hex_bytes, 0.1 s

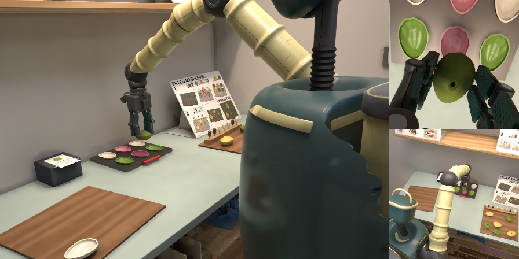R -226 389 1295, 1 100 -1, 70 0 71, 51. Base. Camera 514, -1 29 96, 100 5 0

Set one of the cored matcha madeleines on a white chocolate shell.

90A73D8237F07F57C2934800800800
